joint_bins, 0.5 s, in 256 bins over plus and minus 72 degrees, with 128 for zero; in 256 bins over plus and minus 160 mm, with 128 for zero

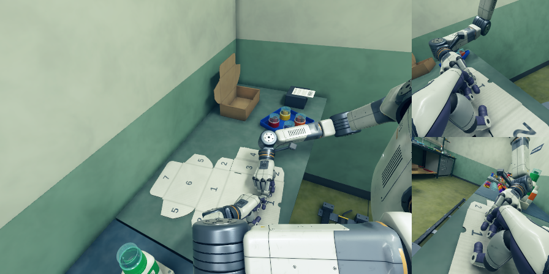R joints 26 34 -46 91 105 -70 -62, 389 -50 794, -35 38 -85, 2 92 40, 13, tips 17 27 107, 18 67 107, 6 43 75, -10 40 66, -21 39 60. L joints 86 26 -140 85 13 47 64, 394 40 795, -40 -34 -85, 8 91 -40, 15, tips 17 -26 106, 17 -67 108, 6 -44 74, -10 -40 66, -21 -39 59. Torso joints 700. Base. Camera 283 508 1564, 43 -64 -64, -87 -49 -9

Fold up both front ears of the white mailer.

134 146 130 155 119 129 148 38 129 128 127 128 128 128 128 128 128 128 128 128 128 128 128 148 146 132 154 95 113 155 39 130 124 127 128 128 128 128 128 128 128 128 128 128 128 128 129 128 128 128
